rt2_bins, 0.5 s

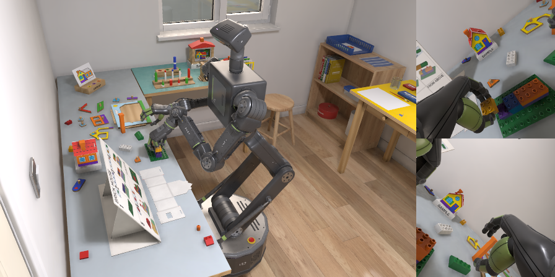R 378 -312 110, 68 -18 -71, 73 7 68, 54, tips 15 12 124, 24 81 125, 6 81 125, -10 40 66, -21 39 59. L 375 -107 74, 3 -3 -100, -100 -1 -3, 26, tips 15 -25 124, 24 -66 125, 6 -67 125, -10 -42 56, -22 -42 51. Base. Camera 674 1317 1109, -31 -77 -56, -93 35 3

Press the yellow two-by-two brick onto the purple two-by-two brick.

0 128 128 128 128 128 128 112 128 128 128 128 128 128 128 128 128 128 128 128 128 128 128 128 125 120 133 131 127 225 128 128 128 128 128 128 128 128 128 128 128 128 128 128 128 128 128 128
